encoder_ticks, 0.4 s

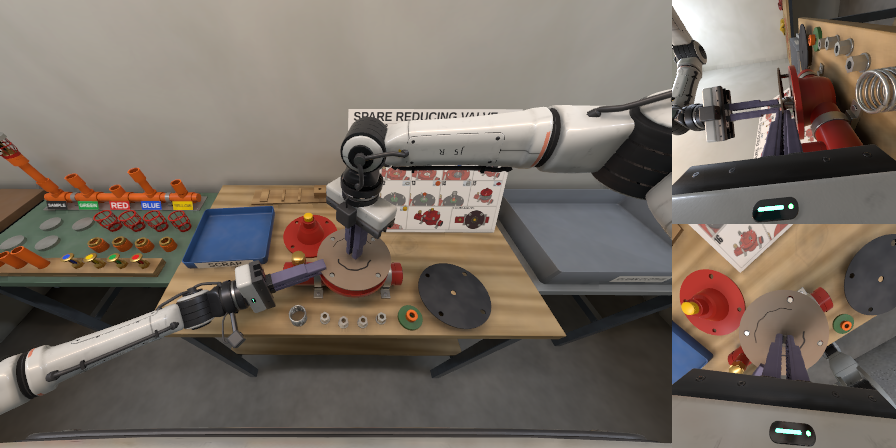R joints 97 18 -103 94 -84 79 -61, 447 -42 143, 0 0 -100, -71 -70 0, 8. L joints 23 54 -66 104 4 27 -51, 417 36 120, 37 -93 0, 0 0 -100, 2. Torso joints 397. Base. Head 0 48. Camera 149 0 564, 67 0 -74, 0 -100 0
3155,2258,880,3118,1096,2950,1359,8,2315,2657,1301,3233,2090,2356,1463,2,397,0,0,2048,2048,2594

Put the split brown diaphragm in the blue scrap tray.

3154,2258,879,3119,1094,2949,1360,23,2313,2657,1302,3232,2091,2358,1461,0,397,0,0,2048,2048,2594
